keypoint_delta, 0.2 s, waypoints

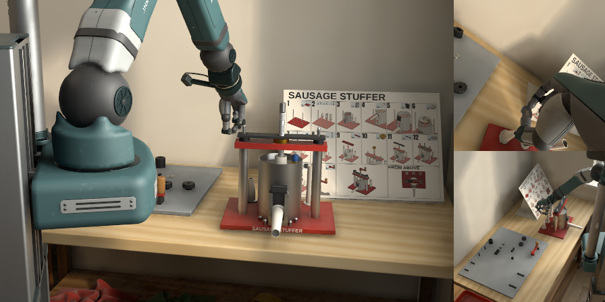R 18 355 1538, 0 100 0, 43 -1 90, 9, tips 18 30 107, 18 62 108, 7 45 64. Base. Camera 1391, 0 25 97, 100 -1 0

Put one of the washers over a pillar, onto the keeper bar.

R524433427502500507496500490t500502498i500496498m500500500 B500500500
